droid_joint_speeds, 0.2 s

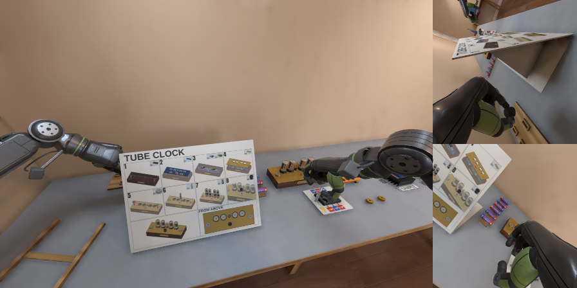R joints 90 59 -74 113 81 -72 25, 480 -196 978, -1 -1 -100, 86 51 -1, 17, tips 17 24 106, 17 70 108, 6 44 74, -10 41 66, -22 39 60. L joints 65 85 -55 88 122 -72 -91, 460 449 953, 42 5 -90, -14 99 -1, 7, tips 15 -30 125, 16 -60 126, 7 -45 63, -10 -43 56, -22 -42 51. Torso joints 336. Base. Camera 109 20 1328, 84 18 -52, 21 -98 0

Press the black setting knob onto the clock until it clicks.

[0.00, 0.00, 0.00, 0.00, 0.00, 0.00, 0.00, 0.82, 0.000, 0.000, 0.000, 0.000, 0.000, 0.000, 0.000, 0.000, 0.000, 0.000, 0.000, 0.000, 0.000, 0.000, 0.000, 0.44, -0.21, 0.33, 0.01, -0.36, -0.47, 0.75, 1.00, 0.000, 0.000, 0.000, 0.000, 0.000, 0.000, 0.000, 0.000, 0.000, 0.000, 0.000, 0.000, 0.000, 0.000, 0.000, 0.000, 0.000, 0.000, 0.00]
